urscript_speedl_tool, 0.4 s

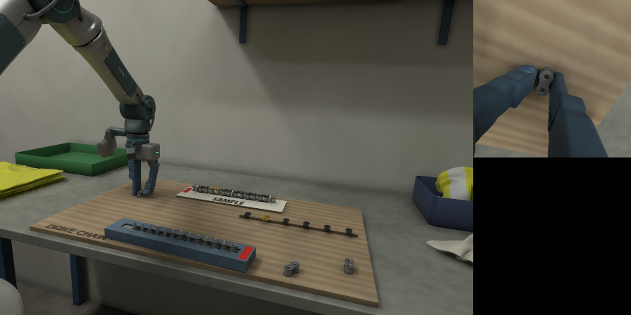R -279 319 905, -1 100 0, -97 -1 25, 22. Base. Camera 345, 1 22 98, 100 -5 0

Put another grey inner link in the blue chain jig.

speedl(in_tool([0.001, 0.000, 0.007, 0.00, 0.00, 0.00]), a=5)
rq_move(221)
set_base([0.000, 0.000, 0.000])
